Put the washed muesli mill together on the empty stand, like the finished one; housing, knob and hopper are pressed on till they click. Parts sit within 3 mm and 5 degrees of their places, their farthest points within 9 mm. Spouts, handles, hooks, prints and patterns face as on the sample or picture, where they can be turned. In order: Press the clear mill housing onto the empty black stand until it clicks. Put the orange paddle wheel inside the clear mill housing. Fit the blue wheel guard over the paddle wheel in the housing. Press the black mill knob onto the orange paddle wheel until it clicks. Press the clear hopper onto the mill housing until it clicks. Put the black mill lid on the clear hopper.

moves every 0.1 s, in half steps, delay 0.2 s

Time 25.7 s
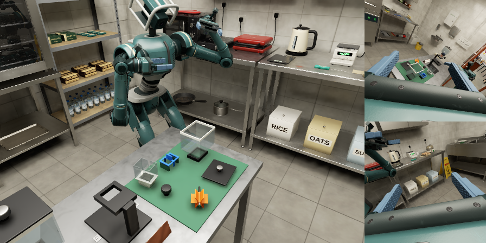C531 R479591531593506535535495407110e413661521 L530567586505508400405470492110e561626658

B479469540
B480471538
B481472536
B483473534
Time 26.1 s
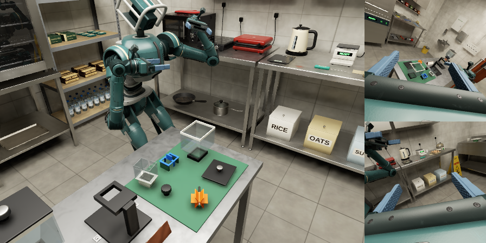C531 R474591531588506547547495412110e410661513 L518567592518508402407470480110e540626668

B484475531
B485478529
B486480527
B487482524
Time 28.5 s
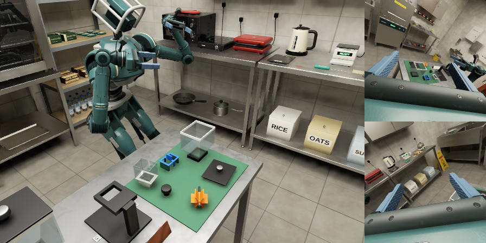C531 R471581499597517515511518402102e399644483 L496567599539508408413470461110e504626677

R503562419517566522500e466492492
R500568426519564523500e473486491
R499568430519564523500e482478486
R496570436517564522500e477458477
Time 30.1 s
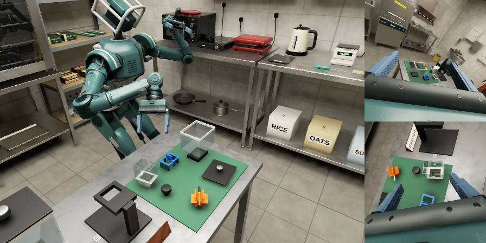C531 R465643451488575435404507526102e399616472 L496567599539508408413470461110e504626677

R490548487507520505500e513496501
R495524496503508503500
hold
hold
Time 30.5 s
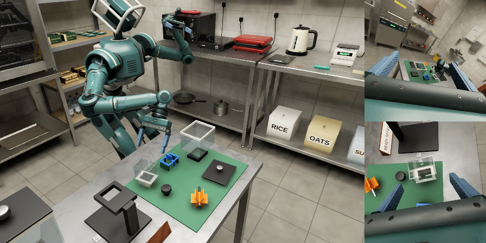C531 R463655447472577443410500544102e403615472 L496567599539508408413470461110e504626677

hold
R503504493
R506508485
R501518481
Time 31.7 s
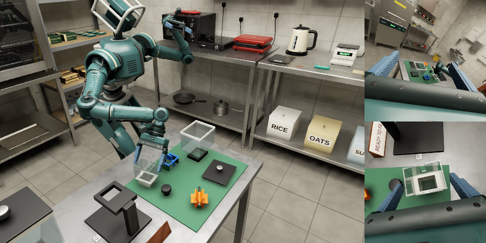C531 R459670435473578444410500543102e399618472 L496567599539508408413470461110e504626677

R490526483
R494514489
hold
hold
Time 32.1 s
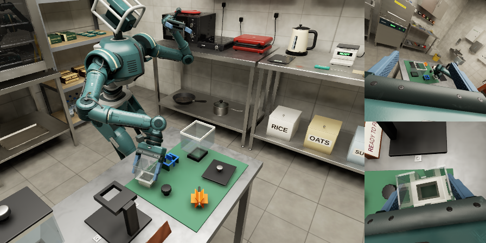C531 R457676431473578443410500543088e398620472 L496567599539508408413470461110e504626677

R500500500500500500478
hold
hold
hold
hold
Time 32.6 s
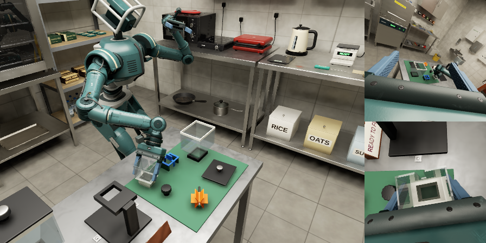C531 R457676430473578443410500543076e398620472 L496567599539508408413470461110e504626677

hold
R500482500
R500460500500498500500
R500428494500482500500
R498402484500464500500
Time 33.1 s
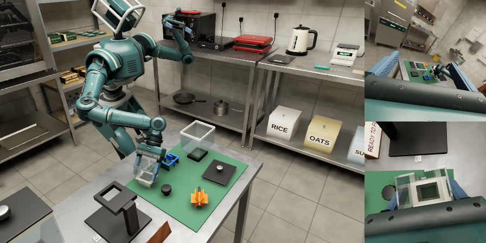C531 R457673430474578443409500543076e397618472 L496567599539508408413470461110e504626677

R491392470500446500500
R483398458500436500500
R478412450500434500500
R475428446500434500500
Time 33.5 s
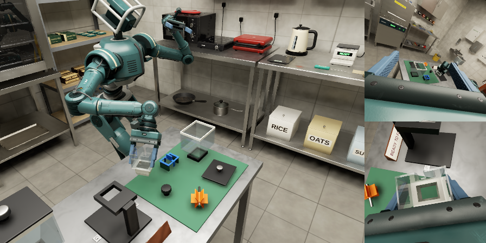C531 R455652426493578438401500512076e382608471 L496567599539508408413470461110e504626677

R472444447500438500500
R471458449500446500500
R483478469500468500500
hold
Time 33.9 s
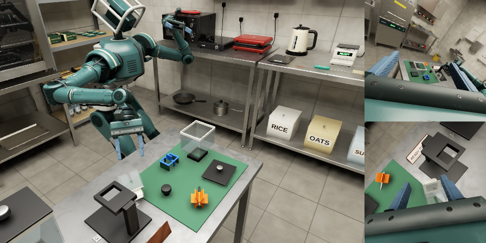C531 R449638414522578441406500465066e366600475 L496567599539508408413470461110e504626677

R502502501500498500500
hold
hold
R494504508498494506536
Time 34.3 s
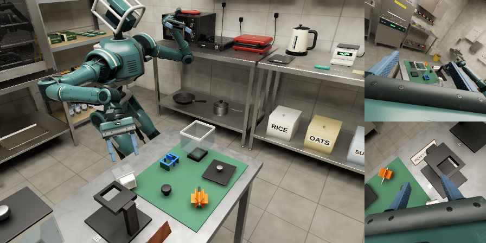C531 R448636412528578443410500456066e365599475 L496567599539508408413470461110e504626677

R490508518493484512500
R482512527486472522500
R478516536482460532500
R476518538480454537500
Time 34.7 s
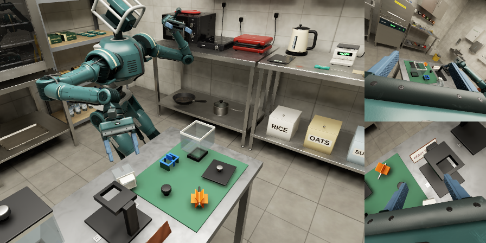C531 R446638416527577442417489446088e362597477 L496567599539508408413470461110e504626677

R479516535478450538500
R480516533478450538500
R481516531478450538500
R481516529479450541500
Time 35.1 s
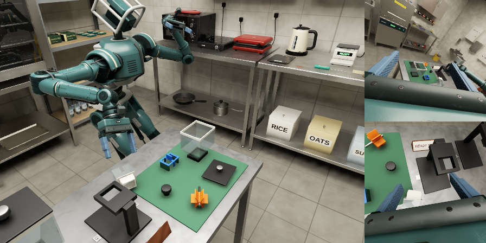C531 R441641424527575439449458425102e355592480 L496567599539508408413470461110e504626677

R484514528479450541500
R486514529477450540500
R484516528477448540500
R485516526479450539500e483482515
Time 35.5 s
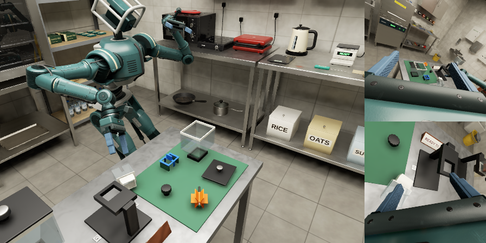C531 R437645430528572437496435424102e351587484 L496567599539508408413470461110e504626677

R486514524479450539500
R486516524477450540500
R487516527477450540500
R487518527478450538500
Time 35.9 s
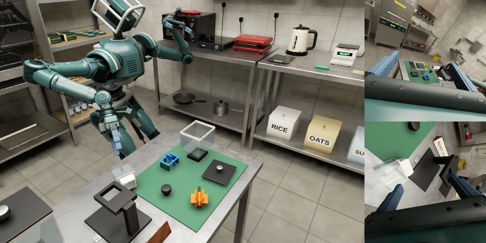C531 R434649437532570436549430448102e348583487 L496567599539508408413470461110e504626677

R485518526477450540500
R485520526479450541500
R487520527479450541500
R486522529477450540500
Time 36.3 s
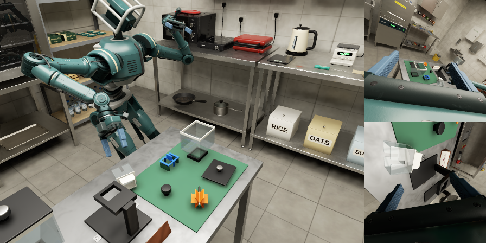C531 R431652442535569437579442480102e348577489 L496567599539508408413470461110e504626677

R486526529478450538500
R485530526479450539500
R487534527479452539500e505492498
R488536523479458535500e486526496
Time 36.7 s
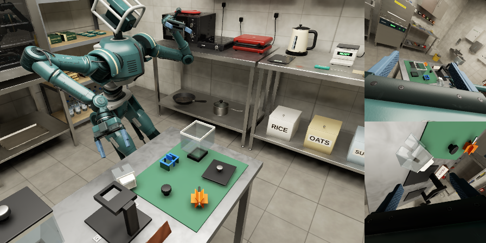C531 R428658448538569439592469522102e349572490 L496567599539508408413470461110e504626677

R490538518483462530500e468556500
R496532509488472523500e470560500
R501526503491482516500e479544498
R502514501497490507500e494526500
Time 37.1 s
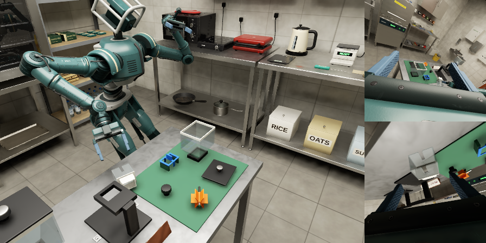C531 R426666452540570441586494551102e345581490 L496567599539508408413470461110e504626677

R500504500
hold
hold
R506510490501504498500e503522493
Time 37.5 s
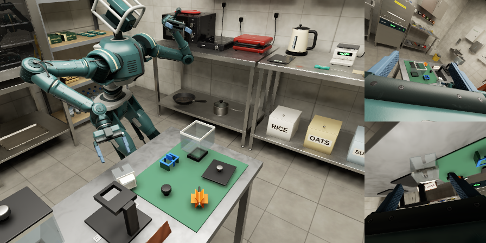C531 R426668452540570441584498555102e344584490 L496567599539508408413470461110e504626677

R515522480500506496500e504544486
R520532472e510554482
R523538466e517552479
R524542464e517546479
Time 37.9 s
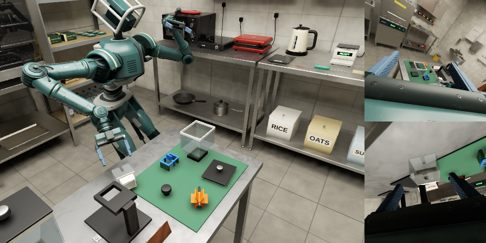C531 R429672448540569440585496552102e344592488 L496567599539508408413470461110e504626677

R523542466e519546480
R519538469e519544486 Le500500500
R518532473500500500486e518538488 Le500498500
R516528476e516532492
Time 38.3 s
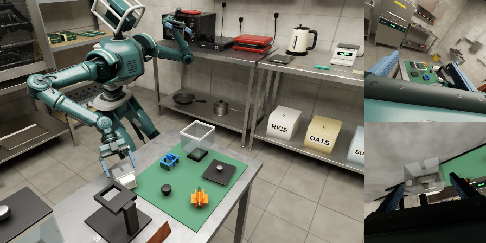C531 R434681441540569440585496553102e349602483 L496567599539508408413470461110e504626677

R515522480e514524493
R507512488e508516497
R502504496e503504499
hold
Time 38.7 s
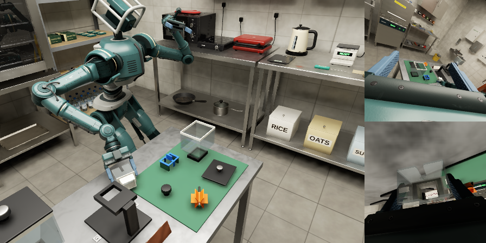C531 R437686436540569440585496553088e352607482 L496567599539508408413470461110e504626677

R500500500502500501478
hold
R500500500500500500500
hold
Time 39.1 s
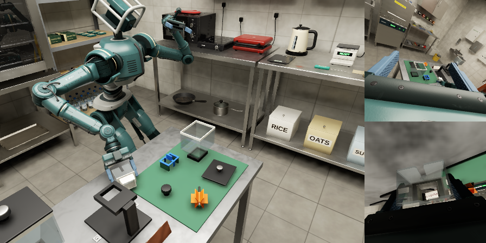C531 R437686436540570441585496553079e352607482 L496567599539508408413470461110e504626677

hold
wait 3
R499484502
R499464502503504499500
R500438500512516488500
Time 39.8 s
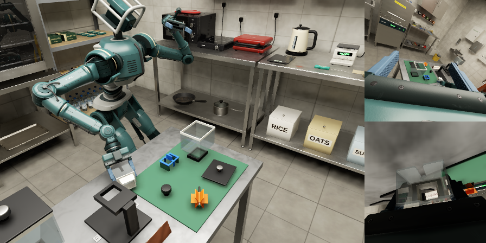C531 R437685436540570441585496553076e351607482 L496567599539508408413470461110e504626677

R499418497523530475500
R500414494529540467500e468512524
R501422492532544464500e480518518
R502430490534544464500
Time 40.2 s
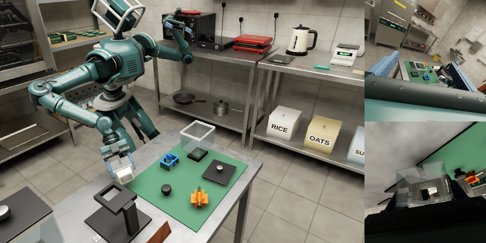C531 R436670436540572443591479537076e345608487 L496567599539508408413470461110e504626677

R500434489534544464500
R500438485534546464500
R501442481535546463500
R502446479532544464500e505516498
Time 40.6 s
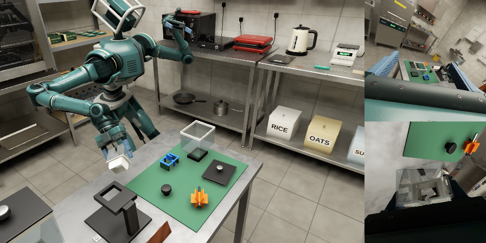C531 R436655434541575449586450496076e343610488 L496567599539508408413470461110e504626677

R500450478532544464500
R500450474534546464500
R502452470534546464500
R501454466532544464500
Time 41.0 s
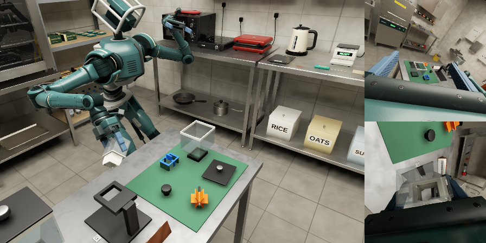C531 R436642428546576455557435449076e345612487 L496567599539508408413470461110e504626677

R500456463532544464500
R500460459532546464500e518502488
R500464454532546464500e521504487
R499468450534544464500
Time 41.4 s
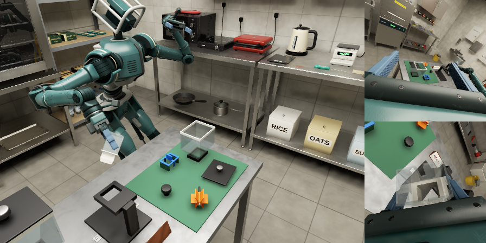C531 R437632420552574457516443420076e349612485 L496567599539508408413470461110e504626677

R498474443534544464500
R498480436532546464500
R498492432532546464500
R497510429531542467500
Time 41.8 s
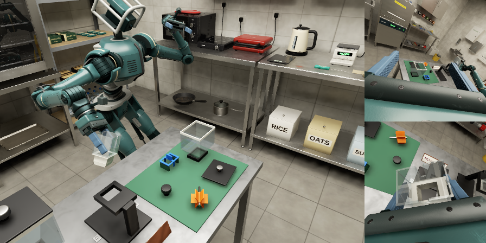C531 R436626409557571458478464409076e354610481 L496567599539508408413470461110e504626677

R497526434528538470500
R497534455520530478500
R498534480512518486500
R499520493505508493500
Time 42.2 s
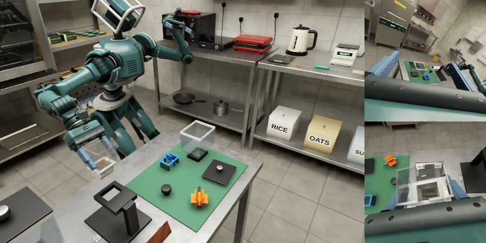C531 R436630395561566456446494416076e359607478 L496567599539508408413470461110e504626677

hold
hold
hold
R512504492
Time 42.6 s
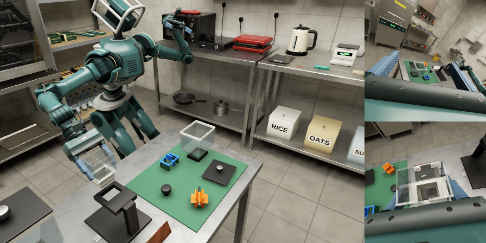C531 R436633393561565455441500419076e358607478 L496567599539508408413470461110e504626677

R522508483
R525514482
R517520485500502500500
R508528492
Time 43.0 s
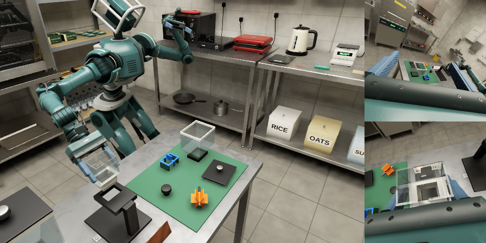C531 R439635390561565455441500419076e363605476 L496567599539508408413470461110e504626677

R503536499
R500540500
R500542500
R500538500
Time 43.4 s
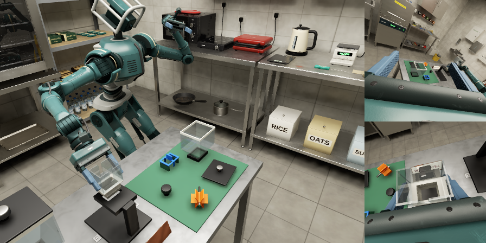C531 R440643389561565455440500420076e364604476 L496567599539508408413470461110e504626677

R498532499
R498518499
hold
hold
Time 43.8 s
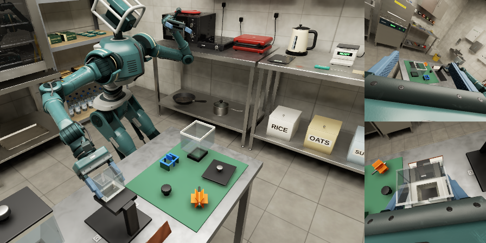C531 R441649389561565455440500420076e365604475 L496567599539508408413470461110e504626677

R500512500
R500524500
R499532502
R497544501
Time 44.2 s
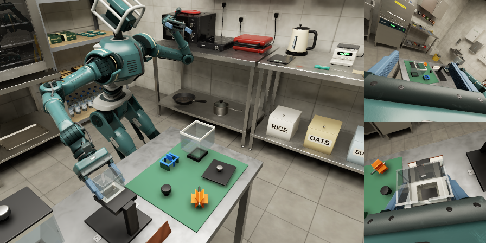C531 R441650389561564454440500420076e365604475 L495567599539508408413470461110e504626677

R498546499
hold
R497544501501498503500
hold
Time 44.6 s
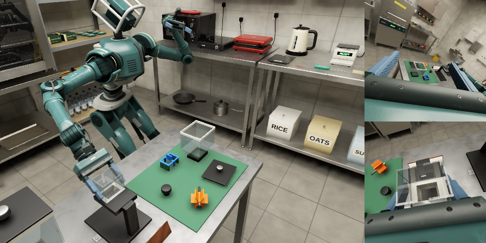C531 R441650389561564454440500420076e366604475 L495567600539507408413470461110e503626677

hold
R497530501
R497516501
R497508501
R498502499501498503512
hold
